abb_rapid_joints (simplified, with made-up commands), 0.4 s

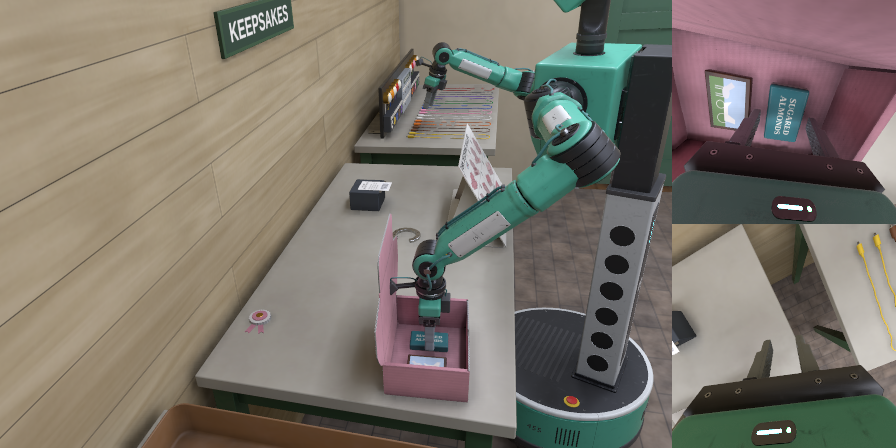R joints 64 39 -46 91 59 -102 31, 698 -288 272, 28 2 -96, 8 -100 1, 34. L joints 74 118 -117 100 91 -48 5, 159 726 34, 0 0 -100, 42 -91 0, 68. Torso joints 671. Base. Camera -300 1610 861, 56 -69 -46, -80 -59 -8
T_ROB_R: MoveAbsJ [63.9,39.2,-46.3,90.9,58.7,-101.6,31.2], v10, fine, tool0;
T_ROB_R: g_MoveTo 34.3;
T_ROB_L: MoveAbsJ [74.1,117.9,-116.9,100.2,91.0,-48.4,5.2], v10, fine, tool0;
T_ROB_L: g_MoveTo 67.6;
Set_torso [670.6];
Set_base [0.0,0.0,0.0];

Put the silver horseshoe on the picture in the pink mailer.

T_ROB_R: MoveAbsJ [63.9,39.1,-46.3,90.8,58.7,-101.6,31.2], v10, fine, tool0;
T_ROB_L: MoveAbsJ [72.2,125.0,-104.2,107.6,91.6,-59.5,6.9], v300, fine, tool0;
Set_base [0.1,-0.1,0.0];
